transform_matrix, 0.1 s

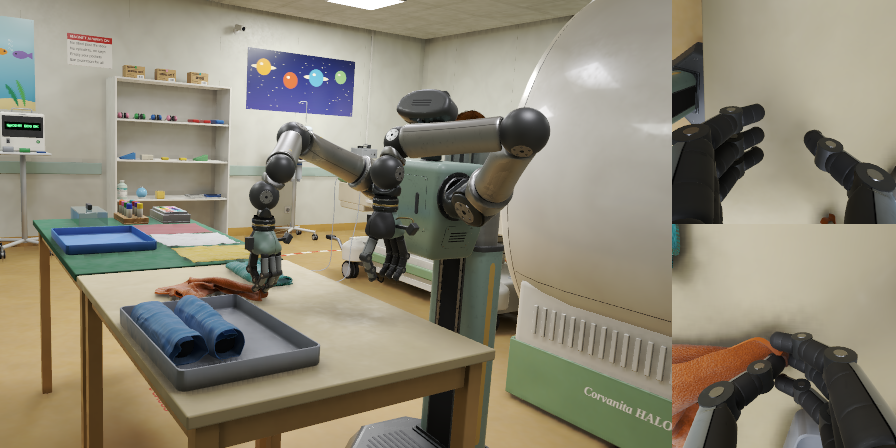R 572 2 843, -1 1 -100, -37 93 1, 0, tips 0 -8 144, 23 -3 143, 0 10 149, -23 -4 144. L 385 272 926, -1 0 -100, 98 18 -1, 36, tips 0 28 145, 23 -26 146, 0 -26 146, -23 -26 146. Base. Camera 1138 1389 1233, -48 -86 -15, -88 48 5
right matrix: -0.929 -0.371 -0.008 0.572 -0.371 0.929 0.005 0.002 0.005 0.008 -1.000 0.843; gripper: 0.000; thumb: 0.000 -0.008 0.144; index: 0.023 -0.003 0.143; middle: 0.000 0.010 0.149; ring: -0.023 -0.004 0.144
left matrix: -0.184 0.983 -0.008 0.385 0.983 0.184 -0.002 0.272 0.000 -0.008 -1.000 0.926; gripper: 0.036; thumb: 0.000 0.028 0.145; index: 0.023 -0.026 0.146; middle: 0.000 -0.026 0.146; ring: -0.023 -0.026 0.146
base: 0.000 0.000 0.000

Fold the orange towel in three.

right matrix: -0.934 -0.357 -0.002 0.587 -0.357 0.934 0.005 -0.006 0.000 0.005 -1.000 0.843; thumb: 0.000 0.002 0.139; index: 0.023 -0.002 0.144; middle: 0.000 -0.003 0.144; ring: -0.023 -0.004 0.143
left matrix: -0.184 0.983 -0.008 0.384 0.983 0.184 -0.002 0.272 0.000 -0.008 -1.000 0.926; gripper: 0.037
base: -0.014 0.001 0.010
